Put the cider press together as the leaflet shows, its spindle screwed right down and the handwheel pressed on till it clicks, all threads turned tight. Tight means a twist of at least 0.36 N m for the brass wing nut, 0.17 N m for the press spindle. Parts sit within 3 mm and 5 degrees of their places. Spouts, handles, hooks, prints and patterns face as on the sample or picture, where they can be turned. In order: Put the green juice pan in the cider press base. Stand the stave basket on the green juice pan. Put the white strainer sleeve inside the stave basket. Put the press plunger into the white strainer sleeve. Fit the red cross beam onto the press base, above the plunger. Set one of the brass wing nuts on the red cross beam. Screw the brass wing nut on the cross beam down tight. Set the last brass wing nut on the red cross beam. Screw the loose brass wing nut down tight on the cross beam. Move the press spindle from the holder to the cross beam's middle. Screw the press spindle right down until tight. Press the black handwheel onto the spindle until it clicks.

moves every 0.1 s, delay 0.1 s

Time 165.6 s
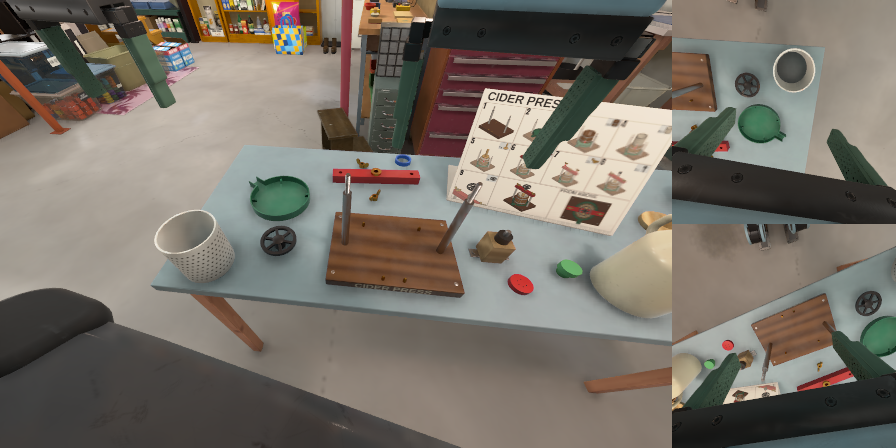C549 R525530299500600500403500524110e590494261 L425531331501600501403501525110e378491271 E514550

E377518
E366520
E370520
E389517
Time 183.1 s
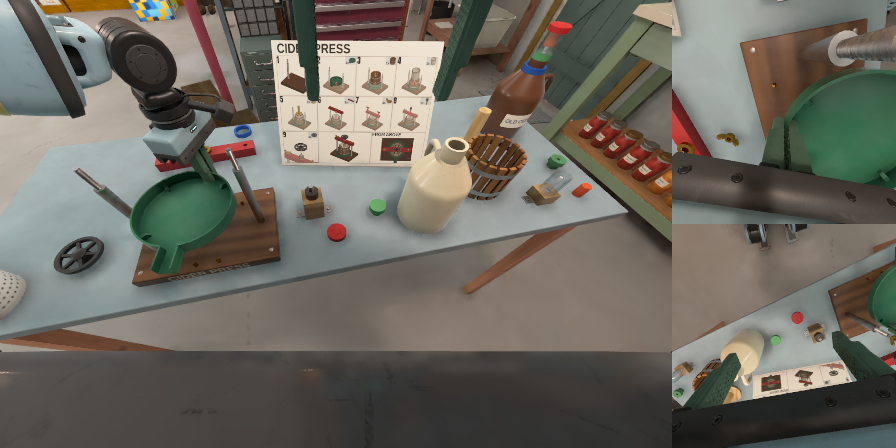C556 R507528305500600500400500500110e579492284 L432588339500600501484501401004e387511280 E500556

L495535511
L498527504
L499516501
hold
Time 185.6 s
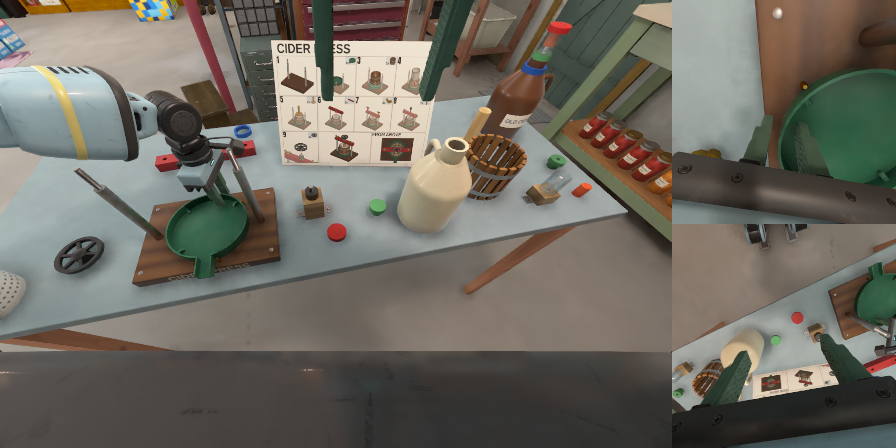C556 R507528305500600500400500500076e579492284 L427613345501600500495500400032e389524285 E500556

R500500500500500500474
hold
hold
R506503503500499500500 L500494500
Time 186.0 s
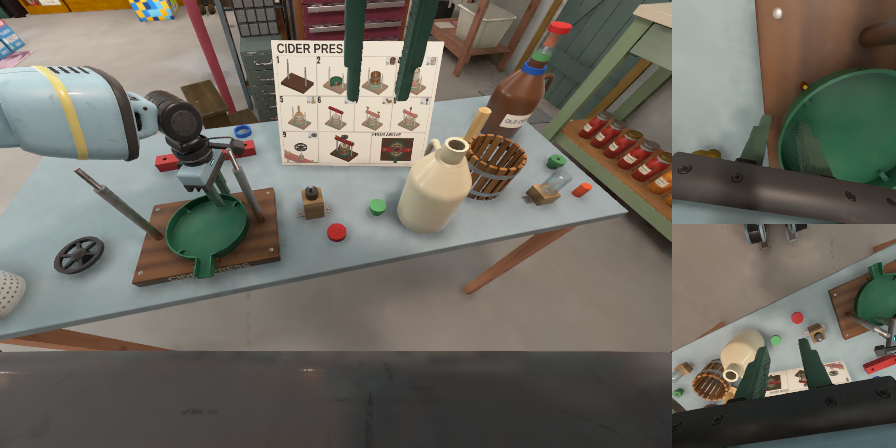C556 R507528305500600500400500500035e579492284 L427613345501600499495499400032e389524285 E500556

R516507509500496500500 L500483500
R529513516500493500500 L500468500500504500500
R540518522500489500500 L500456500500513500500
R547520525500486500500e534521498 L500449499500522501500
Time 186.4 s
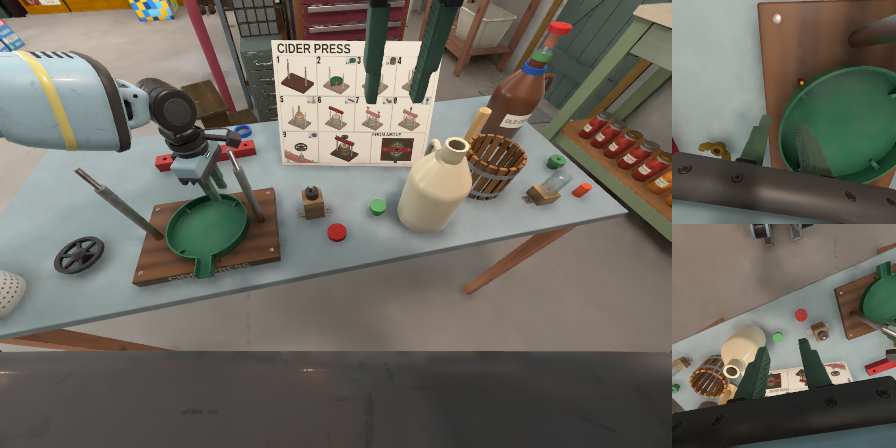C556 R513531309500600500400500494035e585495285 L427605345501600499493500400032e389520284 E500556

R549522527500484500500e534522496 L499446497500529501500
R550522528500482500500e531522495 L496450490500531500500
R549522528500481499500e528522494 L492460480499531500500
R549522527500481499500e525520493 L487473468499532500500
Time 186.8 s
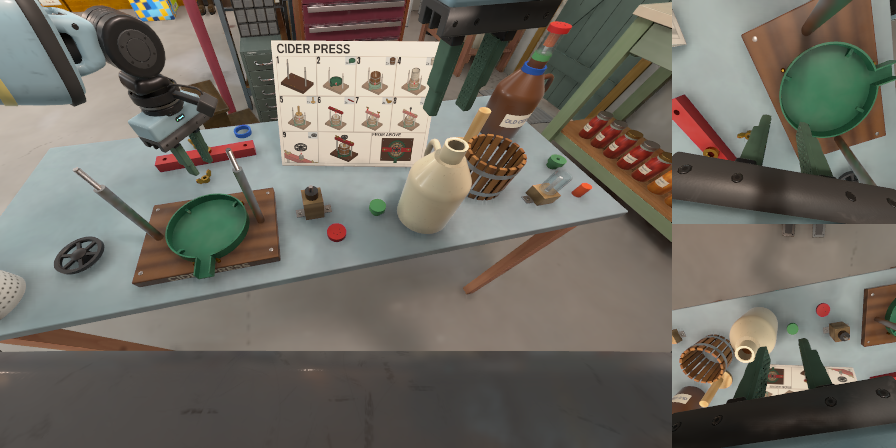C556 R534540321499600500404499470035e599505283 L426583343500600500455500411032e385511279 E500556

R549522527500480500500 L483485458500533500500
R549523527500479500500 L481495452500532500500
R548525526501479499500 L481500452499529500500e466512463
R547527526501480499500 L484502459499523500500
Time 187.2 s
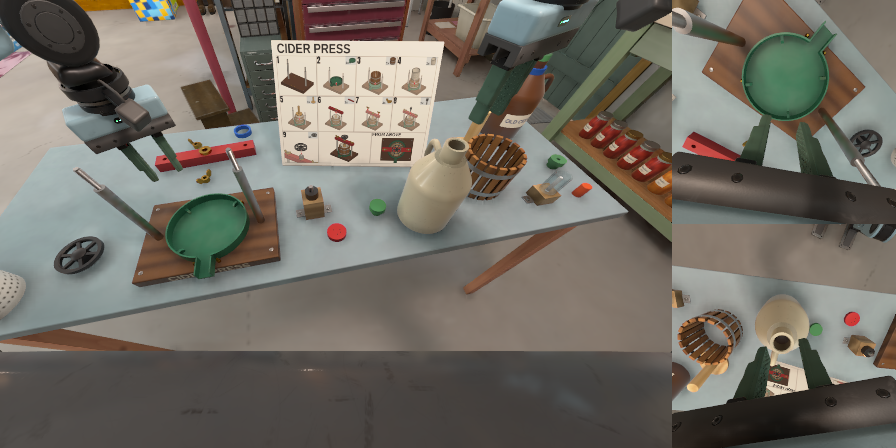C556 R556550333500600499418499443035e609514281 L419575326500600500418500442032e372509265 E500556

R546530526500481500500 L488502469500515500500
R545534525500482500500 L493502480499508501500
R542537524501483500500e506516499 L497501492499503500500
R535539520501485500500e504514500
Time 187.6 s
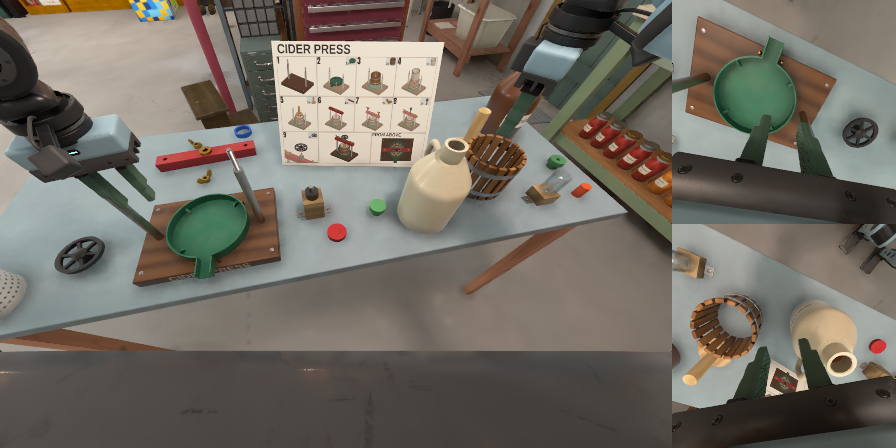C556 R576563344500600499437499422035e614523279 L414575312500600500406500465032e364514254 E500556

R526539515500488499500
R517535510500492499500
R508529505501496500500
R503519502
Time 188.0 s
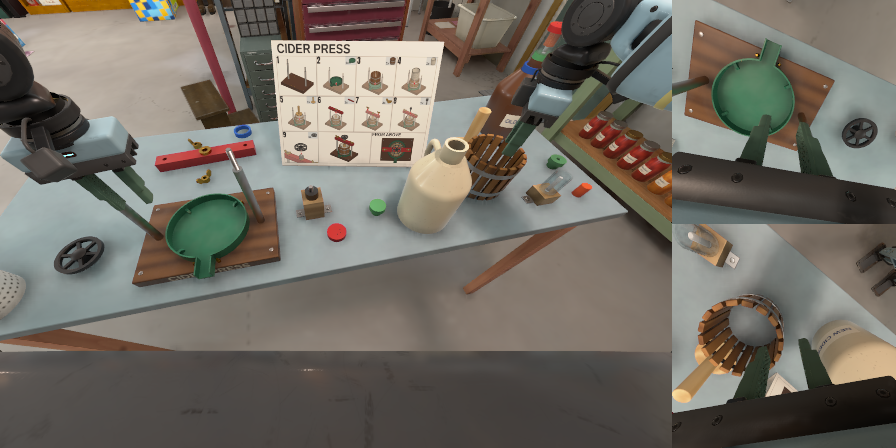C556 R588580351500600499452499412035e615529279 L414575312500600500406500465032e363514253 E500556

R501508500
hold
hold
hold
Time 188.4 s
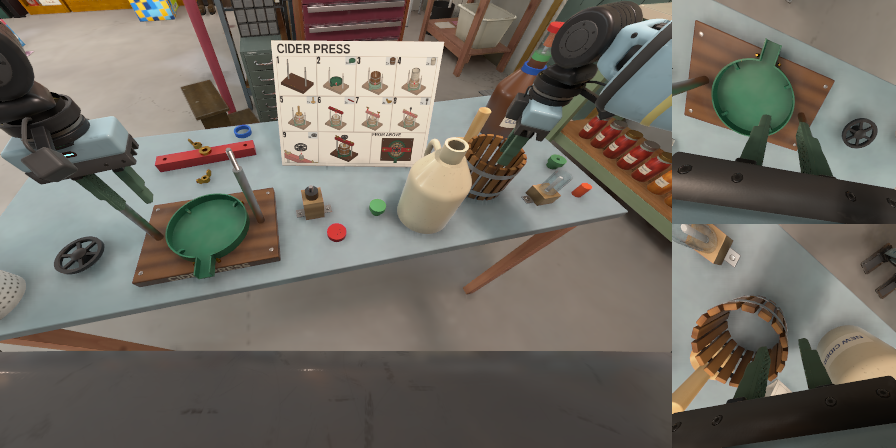C556 R589585352500600500453500412035e616532279 L414575312500600500406500465032e363514253 E500556

hold
R498510503500499500500
R496520504500498500500
R497524503
R499521501
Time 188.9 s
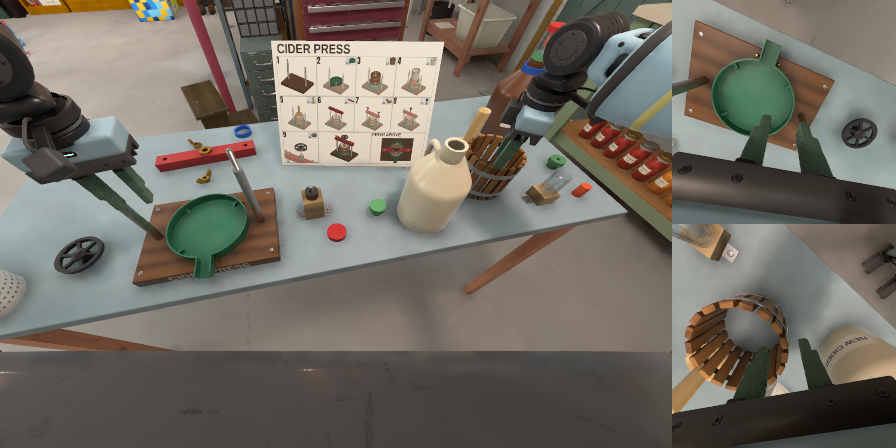C556 R588589353500600500454500411035e615534280 L414575312500600500406500465032e363514253 E500556

R500517500
R500513500e499503502
R500508500e499500502
hold
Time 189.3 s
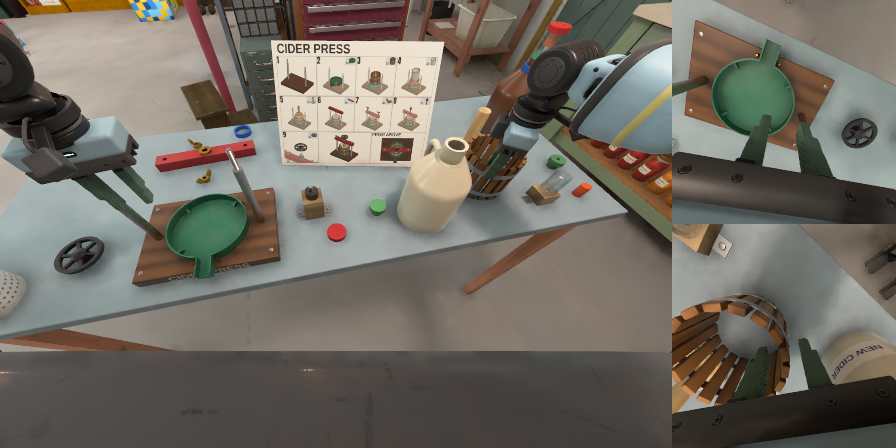C556 R588597353500600500454500411035e614537280 L414575312500600500406500465032e363514253 E500556

hold
hold
R500500500500500500465
hold
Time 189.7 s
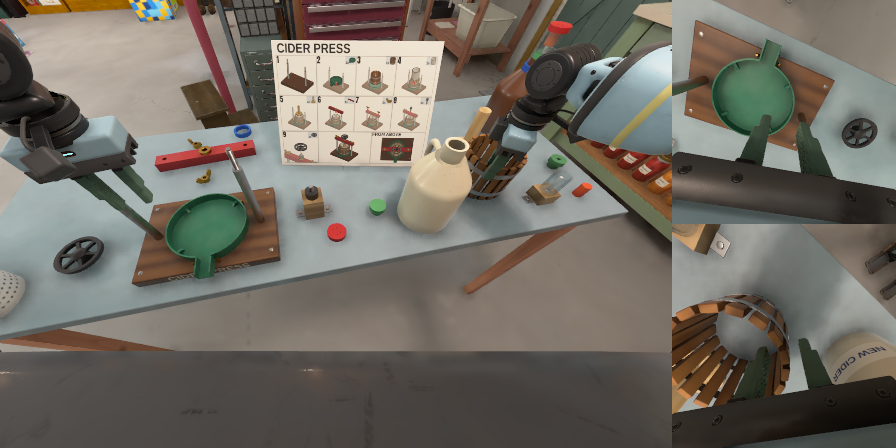C556 R588597353500600500454500411034e614537280 L414575312500600500406500465032e363514253 E500556

hold
hold
hold
hold
R500488500
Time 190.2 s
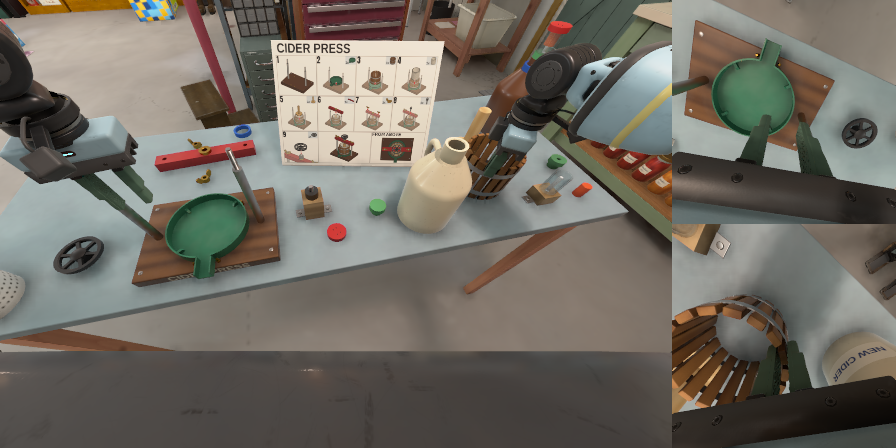C556 R588597353500600500454500411010e614537280 L414575312500600500406500465032e363514253 E500556

R500474500
R499458501501499500500
R498448499502498499500
R497445498502498499500e499475499
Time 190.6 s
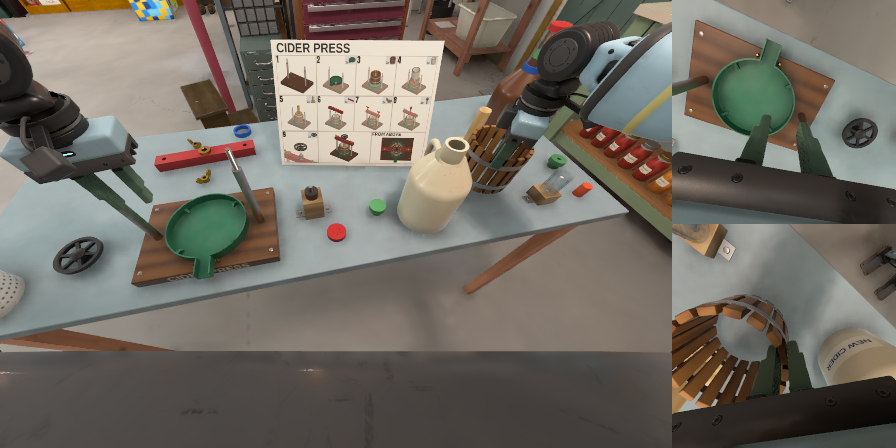C556 R588588352499600498455498411010e614533280 L414575311500600499406500465032e363514253 E500556

R496446497501498500500e497474498
R494447496501498500500
R492448494501497499500
R489449490502497499500
